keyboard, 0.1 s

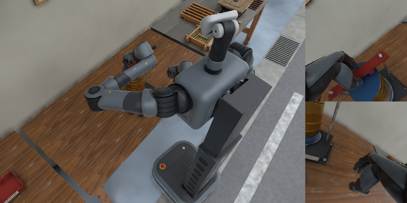R 140 1163 1021, 2 100 1, -44 0 90, 39, tips 17 19 124, 26 74 125, 6 75 125, -15 75 121. L -108 959 942, 0 100 3, 76 1 -65, 22, tips 17 -27 123, 25 -65 125, 6 -65 124, -14 -64 121. Base. Camera 1274, 0 82 58, 100 0 0

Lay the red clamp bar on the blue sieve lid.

L> f2 x15
